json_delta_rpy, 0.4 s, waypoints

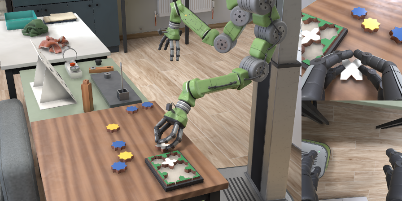R 334 -381 129, 19 -8 -98, 27 -95 13, 126, tips 18 -74 147, 18 74 147, -18 74 147, -18 -74 147. L 509 416 32, 61 47 -64, 61 -79 0, 0, tips 18 10 143, 18 -5 141, -18 -22 147, -18 22 147. Base. Camera 729 1825 852, -12 -90 -41, -99 14 -3

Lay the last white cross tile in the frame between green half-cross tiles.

{"right": {"position": {"x": -0.1, "y": -0.4, "z": -0.1}, "rotation": {"roll": 0.2, "pitch": 0.2, "yaw": 0.0}}, "left": {"position": {"x": 0.4, "y": 22.0, "z": 33.3}, "grip": 0.18, "thumb": {"thumb_x": 0.0, "thumb_y": 9.1, "thumb_z": 3.2}, "index": {"index_x": 0.0, "index_y": -14.2, "index_z": 5.1}, "middle": {"middle_x": 0.0, "middle_y": 5.0, "middle_z": -0.6}, "ring": {"ring_x": 0.0, "ring_y": -6.1, "ring_z": -0.3}}, "base": {"forward": 0.4, "left": -0.1, "turn_left": 0.0}}
